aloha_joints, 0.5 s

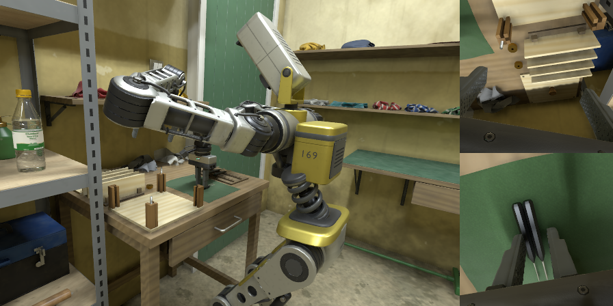R joints 96 7 -106 97 -85 74 0, 371 39 826, -1 0 -100, 100 -2 -1, 26. L joints 122 66 -96 126 -88 89 -142, 407 248 1034, 43 1 -90, 33 93 17, 110. Torso joints 331. Base. Camera -298 791 1182, 57 -79 -22, -80 -59 6
[2.133, 1.151, -1.668, 2.201, -1.532, 1.553, -2.475, 1.00, 1.683, 0.114, -1.855, 1.692, -1.483, 1.291, -0.003, 0.24, 0.331, 0.000, 0.000, 0.000]

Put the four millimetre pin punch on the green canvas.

[2.133, 1.149, -1.668, 2.201, -1.532, 1.554, -2.474, 1.00, 1.746, 0.217, -1.811, 1.760, -1.433, 1.344, -0.041, 0.24, 0.331, 0.000, 0.000, 0.000]
